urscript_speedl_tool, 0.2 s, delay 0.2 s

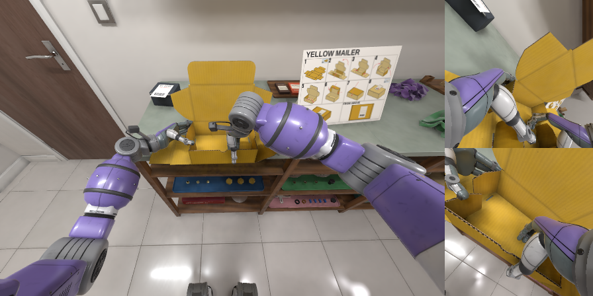R 36 430 337, 1 96 -28, -8 28 96, 68, tips 15 2 124, 20 84 125, 4 86 124, -12 83 122. L -101 387 401, 100 5 -3, -2 -20 -98, 96, tips 15 19 120, 21 -113 120, 4 -113 122, -12 -114 118. Base. Head 0 50. Camera 1317, 0 77 64, 100 0 0

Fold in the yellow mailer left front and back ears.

speedl(in_tool([-0.003, -0.020, -0.033, 0.00, 0.00, 0.00]), a=5) # right
rq_move(76) # right
set_thumb([0.000, 0.000, 0.000]) # right
set_index([0.000, 0.000, 0.000]) # right
set_middle([0.000, 0.000, 0.000]) # right
set_ring([0.000, 0.000, 0.000]) # right
speedl(in_tool([-0.010, 0.001, 0.000, 0.02, -0.03, 0.10]), a=5) # left
rq_move(0) # left
set_thumb([0.000, 0.000, 0.000]) # left
set_index([-0.003, 0.007, 0.001]) # left
set_middle([0.000, 0.000, 0.000]) # left
set_ring([0.000, 0.000, 0.000]) # left
set_base([0.000, 0.000, 0.00])
set_head([0.00, 0.00])
